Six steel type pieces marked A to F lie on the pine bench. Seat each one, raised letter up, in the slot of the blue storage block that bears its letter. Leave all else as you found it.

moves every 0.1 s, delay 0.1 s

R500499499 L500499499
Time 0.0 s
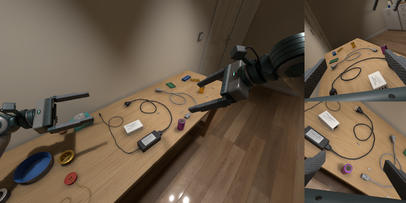C538 R542568345453573550543470585128e642567304 L432579344588507546543526414128e355623245

R500497499 L500497499
R500491499e499493501 L500491499e500492501
R500483499e500484500 L500483499e501484501
R500474499e500476500 L500474499e500475501
R501467498e499470502 L500467498e499470503
R501467498e498471502 L500467499e499470503
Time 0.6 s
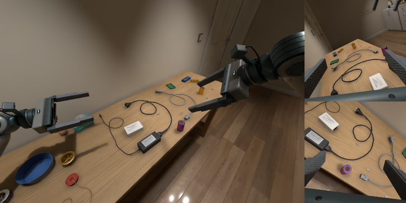C538 R542568345453573550543470585128e642565304 L432579344588507546543525414128e355621245

R500467499e498471503 L501467499e499470503
R500470499e499472502 L501470499e500472502
R500471499e499473501 L500471499e501473501
R500471499e500473500 L500471499e501472501
R500470499e500472500 L500470499e501471501
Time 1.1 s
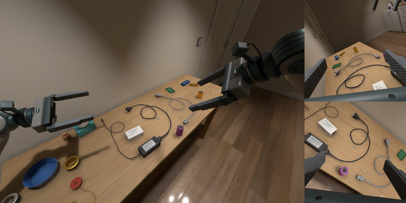C538 R542567345453573550543470585128e642565304 L432577344588507546543525414128e354621246

R500471499e500472500 L500470499e501471501
R500475499e501474498 L500475499e502474499
R500483499e501481498 L500483499e503481499
hold
hold
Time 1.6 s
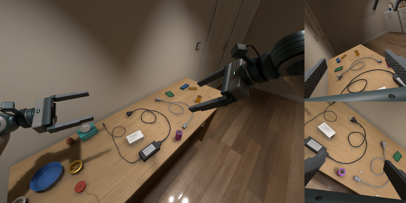C538 R542568345453573550543470585128e642567304 L432579344588507546543525414128e355622245

hold
hold
hold
B501496502
B502490505
R502499499 B503483509
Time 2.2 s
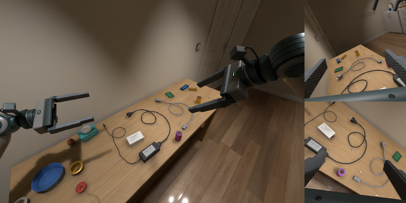C538 R542568345453573550543470585128e644567305 L432579344588507546543525414128e356623245

B505477513
B506471517
B508465520
B509459522
B510454525
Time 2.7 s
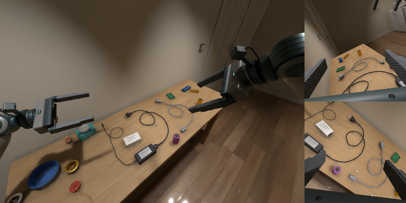C538 R542568345453573550543470585128e645567306 L432579344588507546543526414128e358623245

B511449529
B513444532
B514440533
B514437535
B515434537
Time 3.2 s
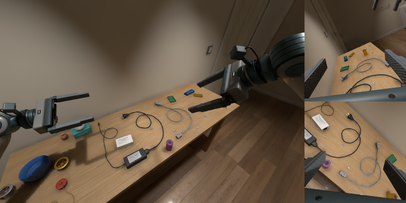C538 R542568345453573550543470585128e645567307 L432579344588507546543525414128e358623244

B516431539
B516429539
B516428540
B517427541
B517427541
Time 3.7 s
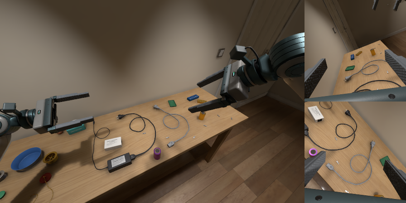C538 R542568345453573550543470585128e645567307 L432579344588507546543526414128e358623244

B517428540
B517430539
B516431539
B515433538
B515436536
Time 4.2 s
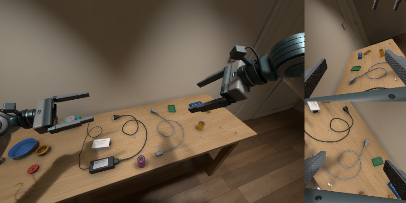C538 R542568345453573550543470585128e644567307 L432579344588507547543525414128e358623244

B514440533
B513444531
B511448529
B510453527
B509458524
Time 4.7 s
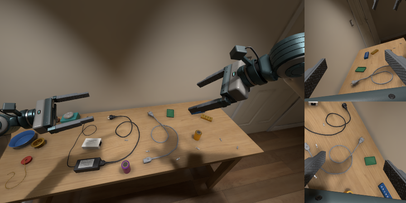C538 R542569345453573550543470585128e643567305 L432579344588507547543525414128e357623244

B508464520
B506470516
B505476513
B504482510
B502489507
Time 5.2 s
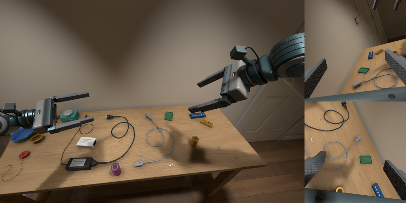C538 R542568345453573550543470585128e642567304 L432579344588507547543526414128e355623245

hold
hold
hold
hold
hold
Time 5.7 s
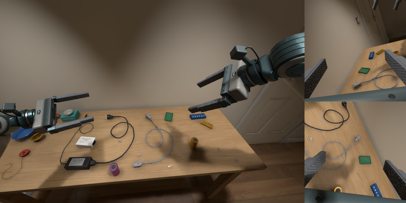C538 R542568345453573550543470585128e643567304 L432579344588507546543525414128e355623245

hold
hold
hold
hold
R506504494496501498500
R514510487492502496500
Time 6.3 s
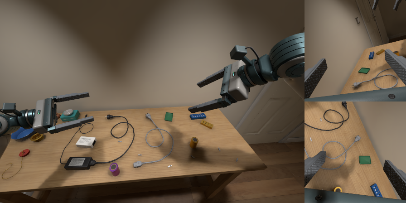C538 R542569345454574549543470585128e643567303 L432579344588507546543525414128e355623245

R528521474483505492500
R540531462475507489500
R550538454469509485500
R552539452468510484500
R543532460474508486500e509494486
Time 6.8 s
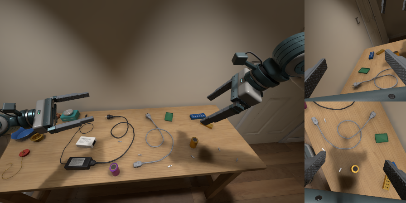C538 R556580332469591527548491587128e647564298 L432579344588507546543526414128e355623245

R530522472482506489500e508495490
R517511483e504494494
R508505491495502496500
R503501496
hold
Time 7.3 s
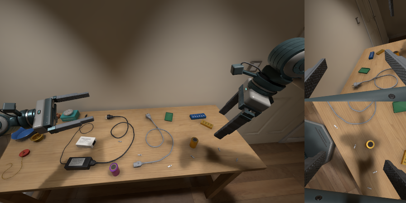C538 R564586324479597513553500585128e649562295 L432579344588507546543526414128e355623245

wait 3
R500499498
hold
hold
R501500502501502500500
R503500508502505500500
R507503526506515500500
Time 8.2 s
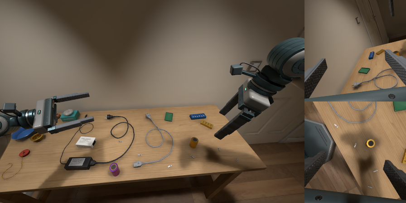C538 R564586325480597513554500584128e649563295 L432579344588507546543525414128e355623245

R511505545510527501500
R516508563515537503500
R519509575519544505500
R521509581522546507500
R522510583524546510500
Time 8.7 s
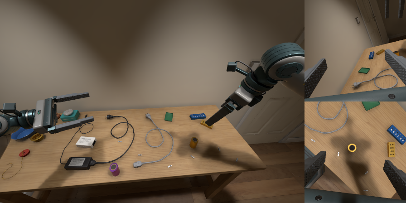C538 R569589345487593535583491555128e648566295 L432579344588507546543525414128e355623245

R520509578524543512500
R519508571523538513500
R514505555519529511500
R510503538514520508500e497512503
R506501521509511505500
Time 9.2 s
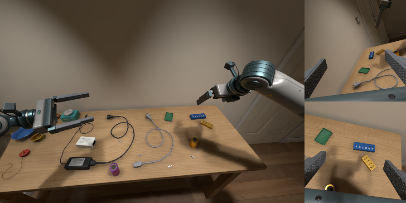C538 R576593373500578562600497504128e646573296 L432579344588507546543525414128e355623245

hold
R501499503
hold
hold
hold
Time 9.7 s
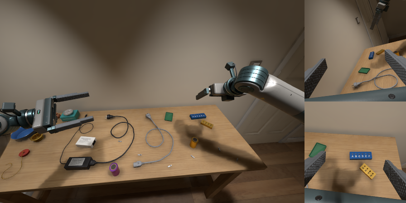C538 R577593377502574567600500497128e647573296 L432579344588507546543526414128e355623245

R495496498499499498460 L491499496
R487495497498497496460 L479499492
R469499494495493492460 L462499487
R452507491492489488460 L447500482
R437517489489485484460e452491558 L437500480
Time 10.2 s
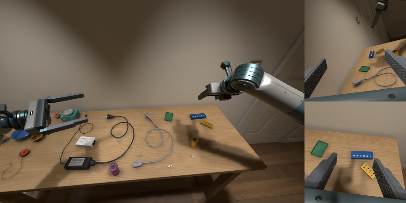C538 R570593376503577564600493503050e640574305 L422579341588507547544525414128e353622240

R428524487487483482471e446474561 L432499478
R425529486486481481500e443459559 L431499477
R426532485486481482500e439455555 L432498477
R427534485485480483500e434459551 L437498478
R428535486485480484500e429467546 L444498481
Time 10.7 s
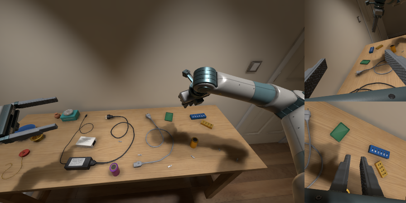C538 R541604371509586550591472531021e618561327 L396579333588507547544525414128e350618230

R428537486484479485500e425483542 L457499484
R427537486484479486500e422487537 L469498488e497494496
R427538486484479488500e421490531 L483499493
R427538486485479489500e418496526
R428539486485478490500
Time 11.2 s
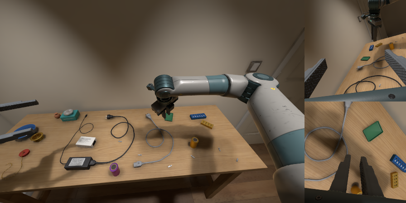C538 R512619366515593534572466561021e588555342 L384579329588507547544525414128e349616228

R428539486484478490500
R429540486484478491500
R428540486484478492500
R428541486484477493500
R428541486483477494500
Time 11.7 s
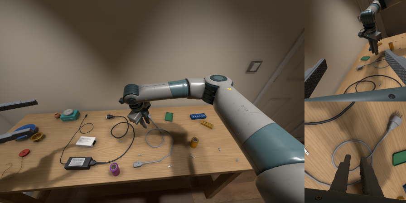C538 R484636361520596518546475585021e555562346 L384579329588507546543525414128e349616228

R429542486483478495500
R431542487484478496500
R435541487485480497500
R442538489486481498500
R455531491489486499500
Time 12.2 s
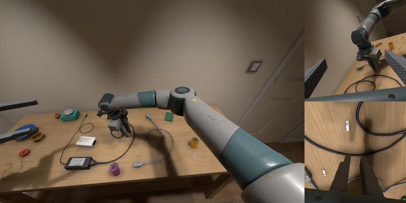C538 R457652357524597502518494598021e524573339 L384579329588507546543525414128e349616228

R470523494493490500500
R485514496
hold
hold
hold
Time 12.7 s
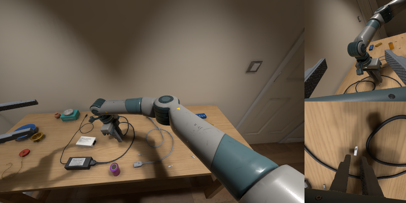C538 R450659355525597498509500600021e514577334 L384579329588507546543525414128e349616228

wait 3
L502498498
R502498500
L502498498
hold
hold
R501504498
R501509497
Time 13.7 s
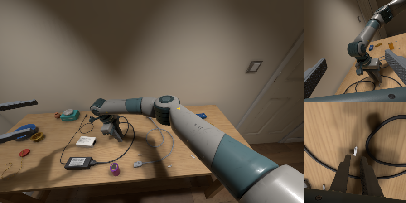C538 R450659356524597498509500600021e514577335 L384579329588507546543525414128e349616228

R501513497
R501514498
R502511499
R502508499
hold
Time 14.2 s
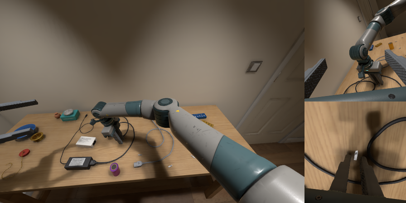C538 R450664355524597498509500600021e514580334 L384579329588507546543525414128e349616228

hold
hold
hold
R501502499500501500479
hold
hold
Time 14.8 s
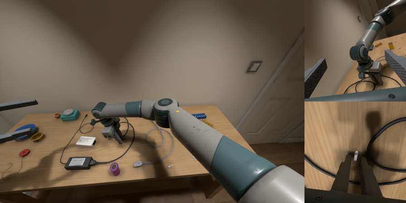C538 R450664355524597498510500600005e514580334 L384579329588507546543525414128e349616228

hold
R503498499500501501500
R505492499501503501500
R515483501502511502500
R530473503504523504500
